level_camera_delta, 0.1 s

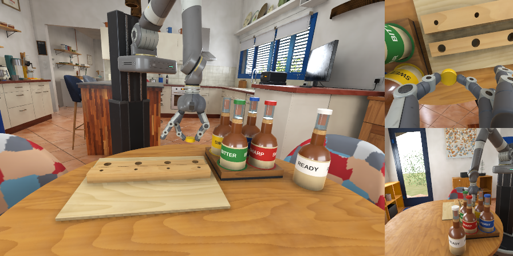R 3 231 728, 1 100 0, -100 1 5, 35, tips 0 -30 176, 30 108 170, 0 28 178, -30 108 170. Camera 348, 1 26 97, 100 -5 0

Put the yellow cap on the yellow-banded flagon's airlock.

R518441505500500501485t500507498i500493504m500489496r500492504
